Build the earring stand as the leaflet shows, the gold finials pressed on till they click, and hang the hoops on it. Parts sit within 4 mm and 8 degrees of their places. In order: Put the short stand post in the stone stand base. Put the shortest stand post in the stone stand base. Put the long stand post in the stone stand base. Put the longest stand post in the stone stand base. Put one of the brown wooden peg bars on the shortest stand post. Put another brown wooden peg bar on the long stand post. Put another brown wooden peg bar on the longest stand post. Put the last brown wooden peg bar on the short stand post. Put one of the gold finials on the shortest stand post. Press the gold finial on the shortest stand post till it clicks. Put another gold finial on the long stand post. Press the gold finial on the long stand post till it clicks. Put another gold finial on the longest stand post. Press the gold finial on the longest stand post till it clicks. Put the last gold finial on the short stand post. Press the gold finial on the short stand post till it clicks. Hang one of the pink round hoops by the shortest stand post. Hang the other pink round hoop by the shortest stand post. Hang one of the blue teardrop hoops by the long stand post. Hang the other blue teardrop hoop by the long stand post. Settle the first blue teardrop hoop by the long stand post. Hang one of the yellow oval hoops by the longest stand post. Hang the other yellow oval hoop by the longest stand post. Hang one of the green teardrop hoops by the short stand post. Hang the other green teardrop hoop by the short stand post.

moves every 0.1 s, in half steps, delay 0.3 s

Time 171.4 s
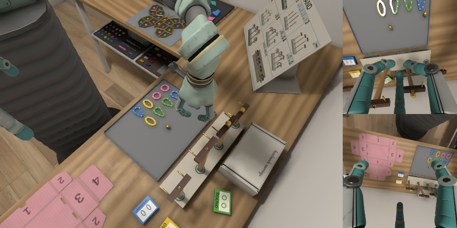C559 R430565286500600500586500551142t500418647i571541647m429541647e364517265 L513628323501600502531498595025t500520647i518490647m482490647e504577390

L428588533497514500500
L439588528497514500500
L452584522497514500500
L470564514e471546513
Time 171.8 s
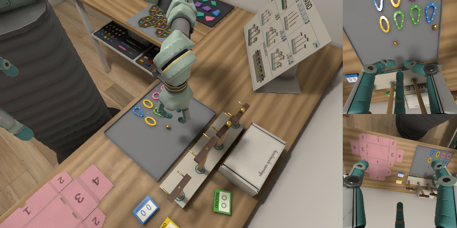C559 R430565286500600500586500551142t500418647i571541647m429541647e364517265 L500642329500600502537499593024t500520647i518490647m482490647e500586398

L484536509500506500500
hold
hold
hold
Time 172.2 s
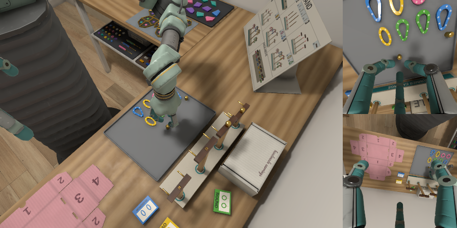C559 R430565286500600500586500551142t500418647i571541647m429541647e364517265 L493656333500600500543500590024t500520647i518490647m482490647e496594403

L497504500499490499500
L497514500499480499500
L499528499499476499500
L499538499500478500500
L497542500
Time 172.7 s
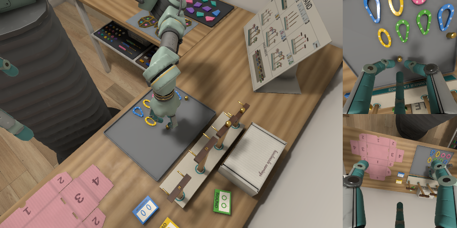C559 R430565286500600500586500551142t500418647i571541647m429541647e364517265 L493657333500600500543500590024t500520647i518490647m482490647e495596403

L499540501
L499532501
L499524501
L497514500
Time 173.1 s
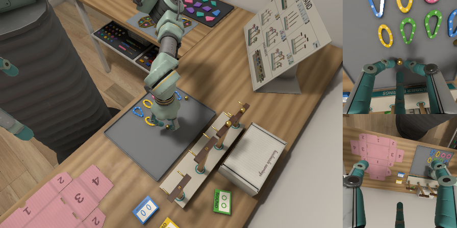C559 R430565286500600500586500551142t500418647i571541647m429541647e364517265 L493663333500600500532500595024t500520647i518490647m482490647e492598403

L496506501
hold
hold
hold
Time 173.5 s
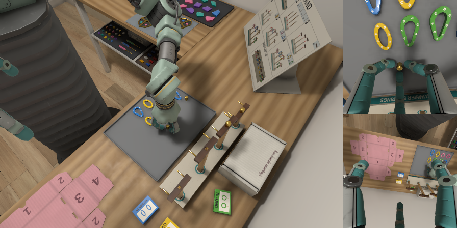C559 R430565286500600500586500551142t500418647i571541647m429541647e364517265 L493668333500600500531500595024t500520647i518490647m482490647e491601403

hold
hold
L500496500
hold
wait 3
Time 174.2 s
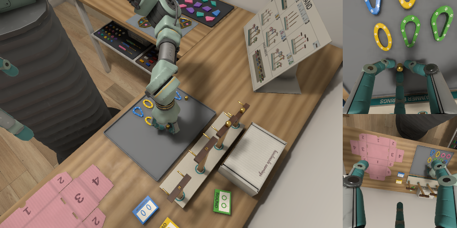C559 R430565286500600500586500551142t500418647i571541647m429541647e364517265 L493669333500600500531500595024t500520647i518490647m482490647e490601403

Lt500494500i494504500m506504500
hold
Li495503500m505503500
hold
Lt500498500i498501499m502501499
Lt500497500i496502499m503502499
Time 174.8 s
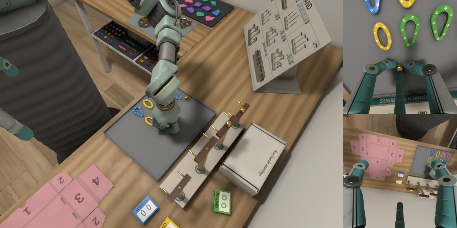C559 R430565286500600500586500551142t500418647i571541647m429541647e364517265 L493668333500600500531500595016t500516647i514492647m486492647e491601403

Lt500497499i495503498m504502498
Lt500497499i494503498m505502498
Lt500497498i494504497m506503498
Li493504497
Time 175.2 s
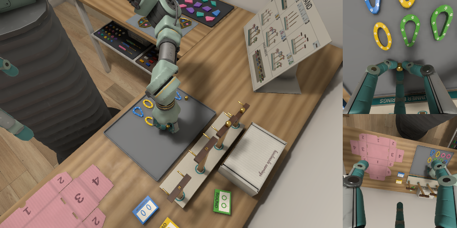C559 R430565286500600500586500551142t500418647i571541647m429541647e364517265 L493668333500600500531500595013t500514647i513493647m487493647e491601403

hold
hold
L497480500
L497460500500498500500
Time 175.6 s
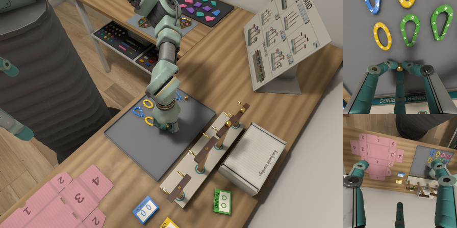C559 R430565286500600500586500551142t500418647i571541647m429541647e364517265 L493669333500600500531500595012t500514647i512493647m488493647e491601403

L500432494499496499500
L503412489500494497500
L510394478500492497500
L513386467501492499500e533452456
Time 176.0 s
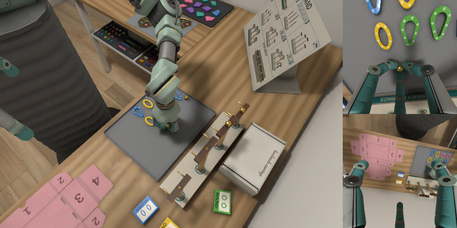C559 R430565286500600500586500551142t500418647i571541647m429541647e364517265 L493666333500600500531500595012t500514647i512493647m488493647e491600403

L522384456501492499500e532448443
L527386446501492501500e529448433
L534388439501492501500e526444425
L539392432
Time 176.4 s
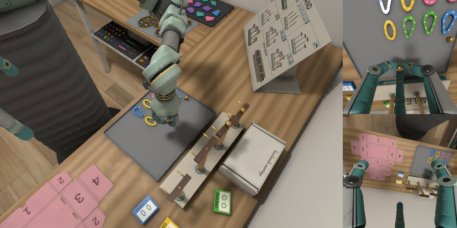C559 R430565286500600500586500551142t500418647i571541647m429541647e364517265 L494651330501600500527500596012t500514647i512493647m488493647e497592400

L544396430501496501500
L549400426500496503500
L553406425500496503500
L556414422499496501500
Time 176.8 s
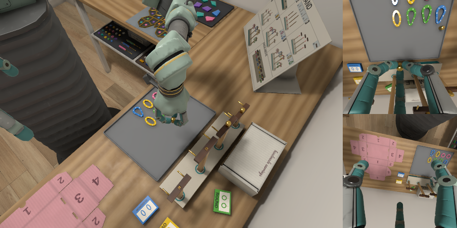C559 R430565286500600500586500551142t500418647i571541647m429541647e364517265 L500633320501600501523499597012t500514647i512493647m488493647e501583389

L559426422
L560438421
L557460429497500497500e468476399
L547482441
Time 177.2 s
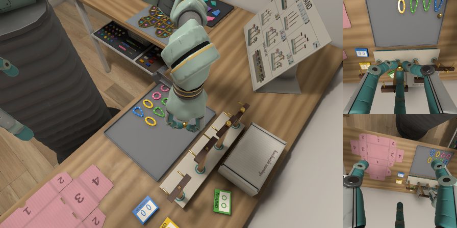C559 R430565286500600500586500551142t500418647i571541647m429541647e364517265 L508618307499600501521499598012t500514647i512493647m488493647e503573375

L527498464
L511502485
hold
hold
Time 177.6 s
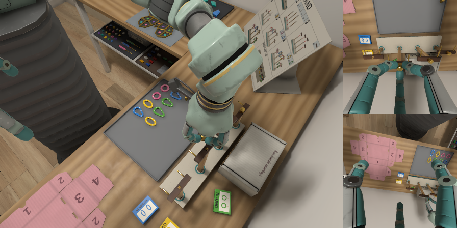C559 R430565286500600500586500551142t500418647i571541647m429541647e364517265 L518610294499600500520500598012t500514647i512493647m488493647e499567360

hold
hold
hold
L496496501
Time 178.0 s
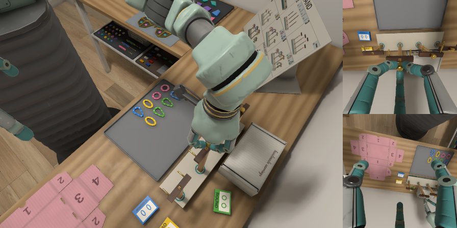C559 R430565286500600500586500551142t500418647i571541647m429541647e364517265 L520611292499600500520500598012t500514647i512493647m488493647e497567357

L494496503
hold
hold
hold
hold
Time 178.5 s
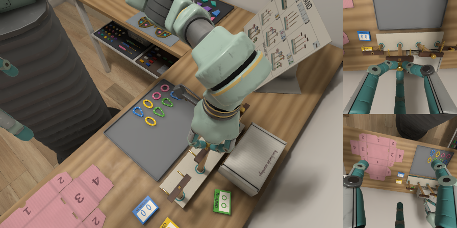C559 R430565286500600500586500551142t500418647i571541647m429541647e364517265 L520611292500600500520500598012t500514647i512493647m488493647e497567357

L496500501
L496504501
L496508501
L496508501
L496508501
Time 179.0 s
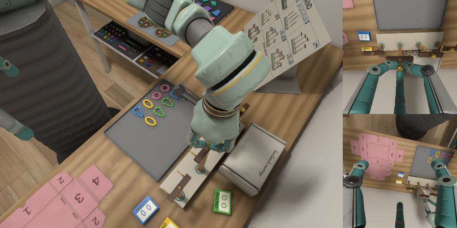C559 R430565286500600500586500551142t500418647i571541647m429541647e364517265 L520611292500600500520500598012t500514647i512493647m488493647e497567358

L496508501
L496510501
L496510501499502499500
L496508501
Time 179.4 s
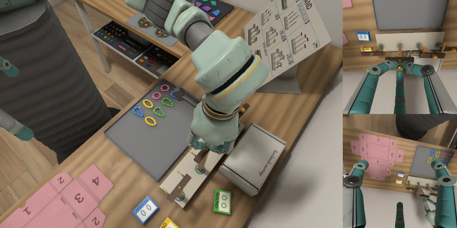C559 R430565286500600500586500551142t500418647i571541647m429541647e364517265 L520613292500600500520500598012t500514647i512493647m488493647e497569358

L494504503
L494502503
L497502503
L497502503
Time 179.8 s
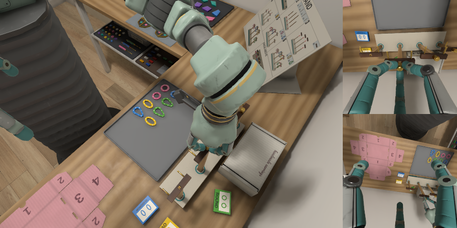C559 R430565286500600500586500551142t500418647i571541647m429541647e364517265 L520615292500600500521500598012t500514647i512493647m488493647e496570358

L497502503
L496502501
L496502501
hold
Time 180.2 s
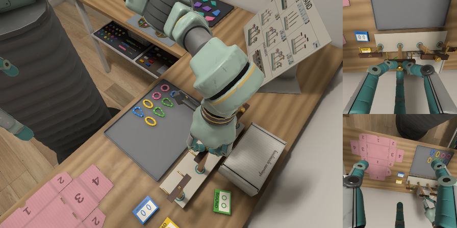C559 R430565286500600500586500551142t500418647i571541647m429541647e364517265 L520616292500600499521501598012t500514647i512493647m488493647e496571358

hold
hold
Lt500510500i505497500m494497500
Lt500514499i508495500m491495500
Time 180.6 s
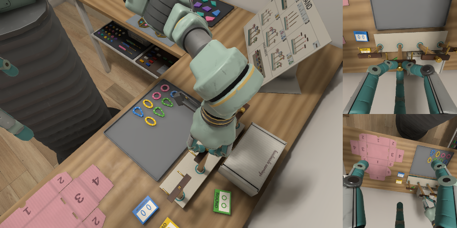C559 R430565286500600500586500551142t500418647i571541647m429541647e364517265 L520617292500600499521501598011t500514647i512493647m488493647e496571358

Lt500517499i511494500m489493500
Lt500503500i505497500m496497500
Lt500494501i499500500m502500500
Lt500491501i496502500m504502500
Lt500494500
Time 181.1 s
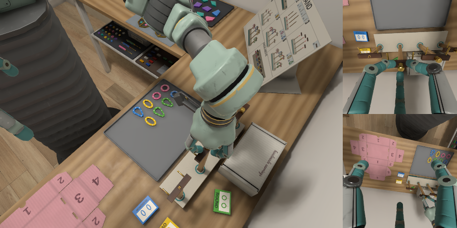C559 R430565286500600500586500551142t500418647i571541647m429541647e364517265 L520617292500600499521501598030t500527646i518490647m481490647e496571358

Lt500497500
hold
hold
hold
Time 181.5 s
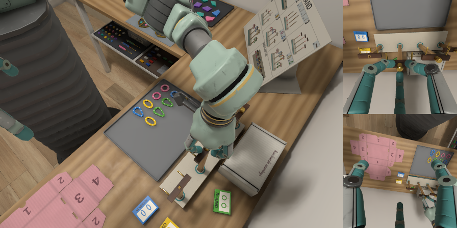C559 R430565286500600500586500551142t500418647i571541647m429541647e364517265 L520617292500600499521501598025t500521647i517490647m482490647e496571358

L494486503
L494474503
L494466503
L497464503
L497474503
L497484503
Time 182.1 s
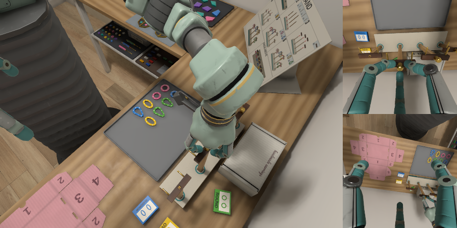C559 R430565286500600500586500551142t500418647i571541647m429541647e364517265 L520616292500600499521501598023t500519647i516490647m483490647e496571358

hold
hold
hold
Lt500494500i495503500m505503500
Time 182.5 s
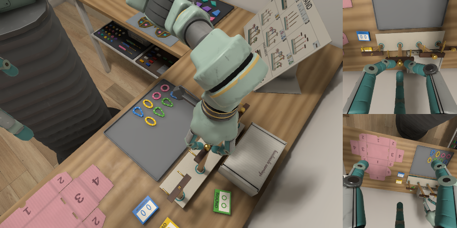C559 R430565286500600500586500551142t500418647i571541647m429541647e364517265 L520612292500600499521501598023t500519647i516490647m483490647e497568358

hold
Lt500494500i495503500m506503500
Lt500494499i495503499m506503499
Lt500494500i495503500m506503500
Lt500495500i495503500m505503500
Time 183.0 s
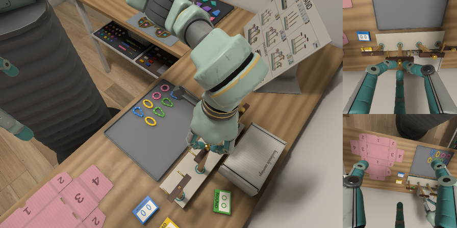C559 R430565286500600500586500551142t500418647i571541647m429541647e364517265 L520612292500600499521501598014t500514647i513493647m487492647e497568358

Lt500495500i496503500m505503500
Lm503502499
L496498501t500490495i487508492m513508492
L496502501503498500500t500494497i492504496m508505496
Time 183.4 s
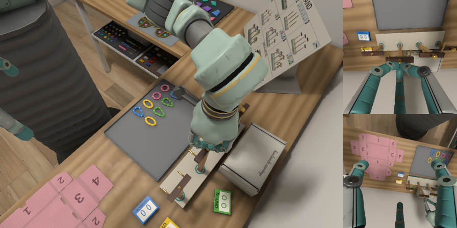C559 R430565286500600500586500551142t500418647i571541647m429541647e364517265 L520612292500600499521501598002t500508647i508495647m492495647e497568358

L494506503t500496498i494503497m506504497
L494508503t500496498
L494508505500500500500
L494510505
L494510505t500493497i492505495m509505495
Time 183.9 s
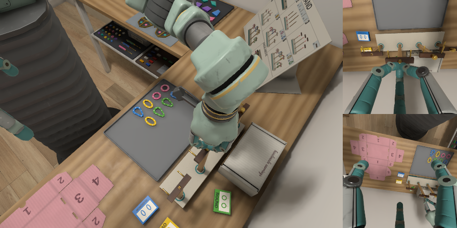C559 R430565286500600500586500551142t500418647i571541647m429541647e364517265 L520613292500600500520500598000t500507647i507496647m494496647e497568357

L494514505
L495518507
L495522507
L497526508
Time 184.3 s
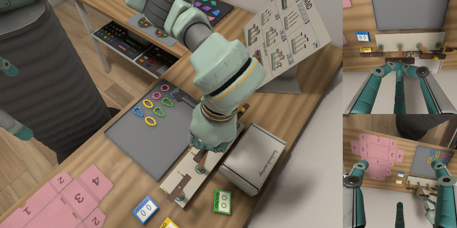C559 R430565286500600500586500551142t500418647i571541647m429541647e364517265 L520614292500600500520500598000t500507647i507496647m494496647e497569358

L494530508
L495534510
L495538510
L500498500500500500500
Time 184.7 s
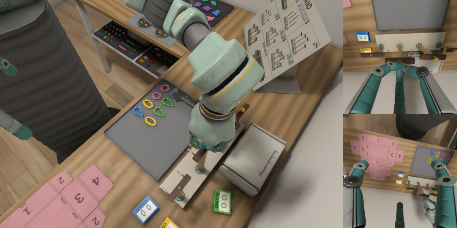C559 R429565286500600500586500551142t500418647i571541647m429541647e364517265 L519614293500600499521501598000t500506647i507496647m494496647e497570358

L501498499501500501500
hold
hold
hold
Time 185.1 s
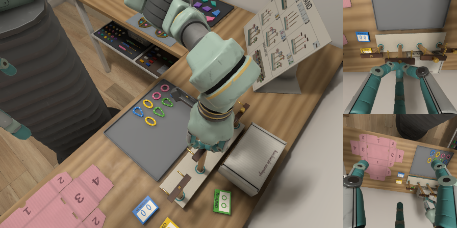C559 R429565286500600500586500551142t500418647i571541647m429541647e364517265 L519615293501600499521501598000t500506647i507495647m494495647e497570359

L493500507501500499500
L494498505
L497486503
L499474501
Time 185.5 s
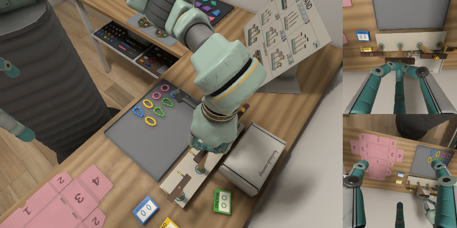C559 R430565286500600500586500551142t500418647i571541647m429541647e364517265 L520614292500600499520501598000t500506647i507496647m494495647e497569358

L499472501
Lt500493496i490506494m510507494
Lt500492495i489507493m511507493
Lt500491495i488507493m512508492
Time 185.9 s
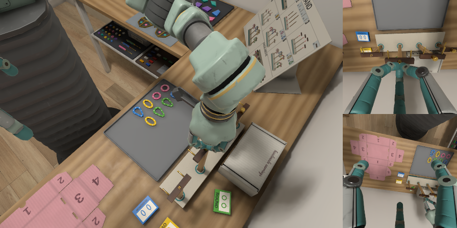C559 R430565286500600500586500551142t500418647i571541647m429541647e364517265 L520613292500600500521500598000t500506647i507496647m494496647e497569358

Lt500490495i487508492m513508492
Lt500489494i486508491m514509491
L494492508501500501500t500491495i488507492m512507492
L491482517503498500500t500500497i497502496m503502496
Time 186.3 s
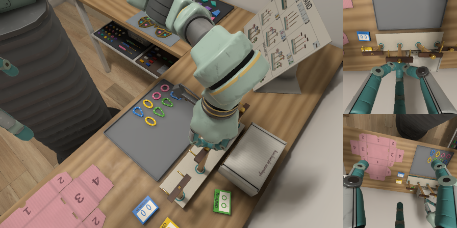C559 R430565286500600500586500551142t500418647i571541647m429541647e364517265 L520611292500600500520500598000t500506647i506496647m494496647e497567358

L488480538504492499500t500510499i507496499m493496499
L486490562506484500500t500513500i510494500m489494500
L483510588506476500500t500510501
L481530604507470502500
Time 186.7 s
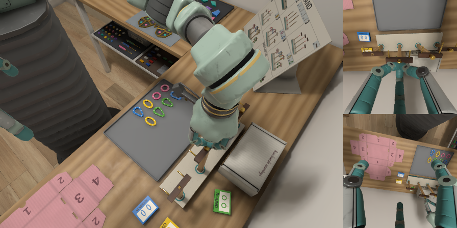C559 R430565286500600500586500551142t500418647i571541647m429541647e364517265 L520610293500600500520500598000t500507646i506496646m494496647e498567359

L479544611507466502500m498499500
L479552611504466502500e515530603
L481554612504466502500
L481556612503468500500
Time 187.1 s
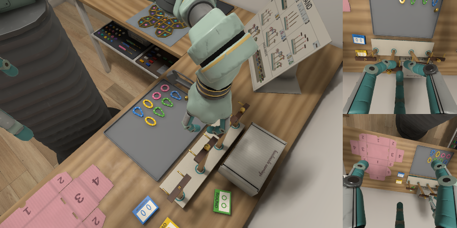C559 R430565286500600500586500551142t500418647i571541647m429541647e364517265 L518611305500600503509497600020t500518646i516491646m484490647e503567371

L481556612503470500500
L481558612503474500500
L482560611500476500500
L482562608500478500500
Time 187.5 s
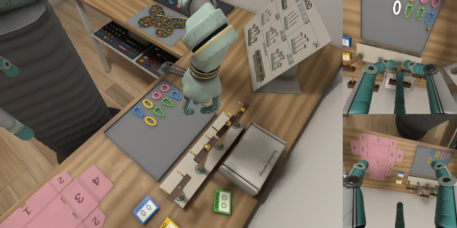C559 R430565286500600500586500551142t500418647i571541647m429541647e364517265 L516620324499600506489494599021t500519646i516490646m484490646e506571390

L484568607499478499500
L484570601497480497500
L486578597496484498500
L487584587494488497500e478500574
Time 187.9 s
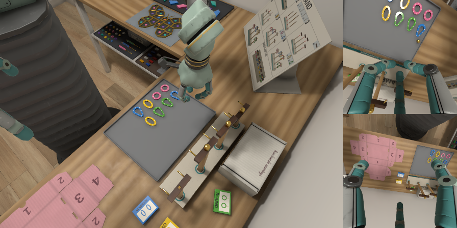C559 R430565286500600500586500551142t500418647i571541647m429541647e363517265 L513631342498600506475494597021t500519646i516490646m484490646e506572409

L488586573494490497500
L490584555493494495500
L494566535493496498500
L496540520
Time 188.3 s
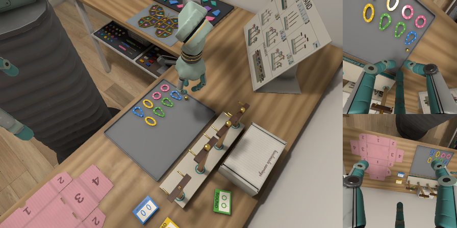C559 R430565286500600500586500551142t500418647i571541647m429541647e363517265 L512644359498600504465496594021t500519646i516490646m484490646e503570425

hold
hold
hold
hold
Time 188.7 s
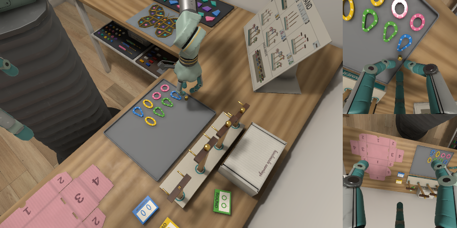C559 R430565286500600500586500551142t500418647i571541647m429541647e363517265 L511656366499600500462499593021t500519646i516490646m484490646e500572431

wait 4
L499512499
L499528499
L499540499
L497542500
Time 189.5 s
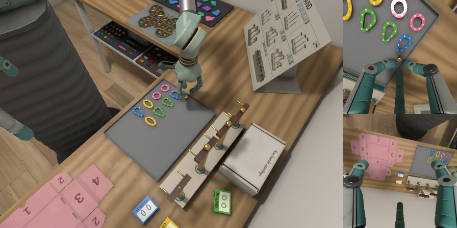C559 R430565286500600500586500551142t500418647i571541647m429541647e363517265 L511657366500600500462500593021t500519646i516490646m484490646e500572431

L499536501
L499530501
L497524500
L497518500500500497500
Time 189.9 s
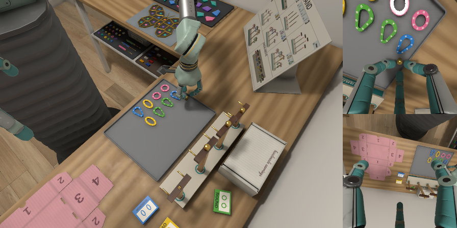C559 R430565286500600500586500551142t500418647i571541647m429541647e363517265 L511663366499600500462500593021t500519646i516490646m484490646e499576430

L496510501
hold
hold
hold
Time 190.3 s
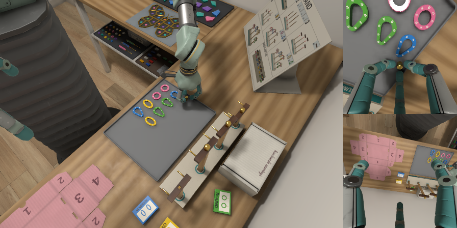C559 R430565286500600500586500551142t500418647i571541647m429541647e363517265 L511668366500600500462500593021t500519646i516490646m484490646e498579428

Lt500495500i495503500m504503500
hold
hold
hold
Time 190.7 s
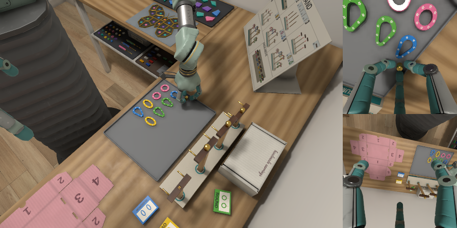C559 R430565286500600500586500551142t500418647i571541647m429541647e363517265 L511669366500600500462500593021t500519646i516490646m484490646e498579429

Lt500498500i498502500m502501500
Lt500497500i497502499m504502500
Lt500496500i496503499
L497498500t500495499i495503498m505503499
Lt500495498i494503497m506503497
Lt500495496m506503495
hold
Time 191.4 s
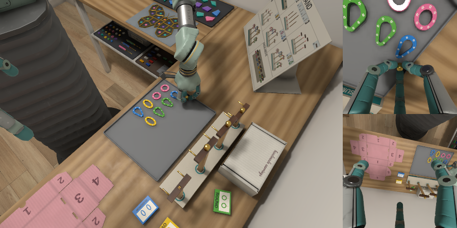C559 R430565286500600500586500551142t500418647i571541647m429541647e363517265 L511668366500600500462500593012t500514648i513493647m488493648e498579429

hold
hold
hold
L499480501
L499462499
